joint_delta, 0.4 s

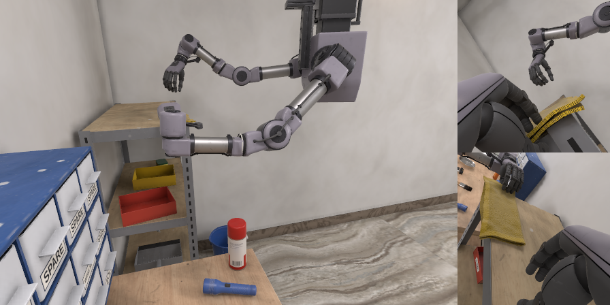R joints 77 -6 51 35 -105 -54, 697 -98 1402, 8 3 -100, 26 96 5, 32, tips 15 23 125, 23 70 125, 5 71 125, -13 70 122, -33 71 109. L joints 40 27 52 -73 87 95, 609 263 1304, 26 -72 -64, -21 60 -77, 23, tips 15 -28 124, 22 -67 125, 5 -65 125, -12 -60 122, -32 -64 109. Torso joints 680. Base. Camera 325 1169 1492, 9 -95 -31, -100 -9 -2

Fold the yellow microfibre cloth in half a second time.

R500500500500500500501t500500500i500500500r500500500l500500500 L500504501503502502489t500494500i500504500m500506500r501508499l502509500 B500500500
